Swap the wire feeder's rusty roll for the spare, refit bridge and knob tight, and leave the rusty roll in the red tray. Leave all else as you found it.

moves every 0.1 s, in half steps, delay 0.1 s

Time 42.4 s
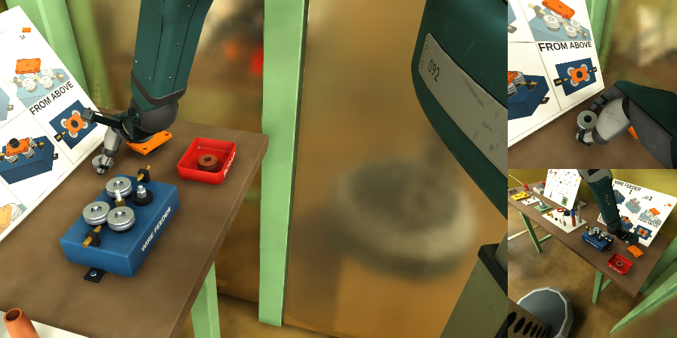C537 R424626426447584492484500599030t516516625i515578626m507543574e492509369

Rt500513498i501489498
Rm500500497
Rm500500497
R500502500500498498500i501490498m500500497
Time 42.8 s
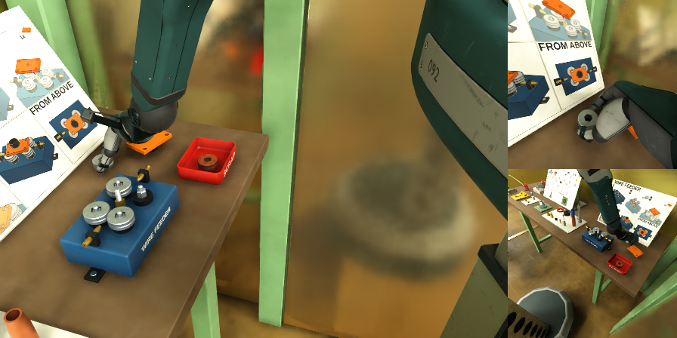C537 R424626426447584492484500599021t516521624i515571625m507543571e492509369

R500500500503494492500m500500497
R498500500504486485500m500500497
R496500500508480479500t499509498i501492498m500500497
R496500500508478477500t498507499i501493499m500500497
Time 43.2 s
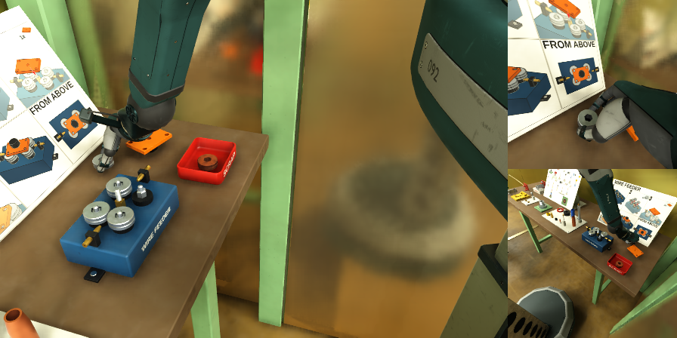C537 R424626426454588490478499597021t517522625i515571625m507543567e492508369

R496500500508476477500t498508498i501492498m500500497
R496500500509474477500t497509498i501490498m500501498
R496500500508474477500i501489498m500501498
R496500500506478481500m500501499
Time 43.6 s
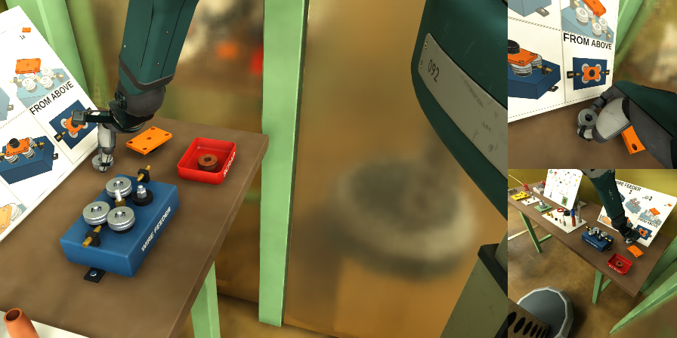C537 R424626426470595489462498593021t518522624i515572625m507544564e492508368

R498500500506482485500t497508499i501491499
R498500500505488491500t498507499i501492499
R498500500502494496500t499506499i501493499
Rt500503499i500497499
